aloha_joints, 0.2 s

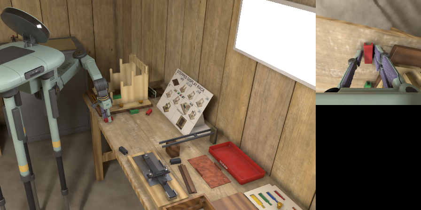R joints -8 105 84 139 85 84 77, 404 -298 24, 14 -7 -99, 47 88 0, 32. Torso joints 610. Base. Camera -982 -1281 1051, 80 37 -48, 44 -90 4
[-0.148, 1.836, 1.472, 2.420, 1.476, 1.469, 1.343, 0.27, 0.610, 0.000, 0.000, 0.000]

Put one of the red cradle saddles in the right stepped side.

[-0.146, 1.837, 1.473, 2.419, 1.475, 1.470, 1.334, 0.10, 0.610, 0.000, 0.000, 0.000]
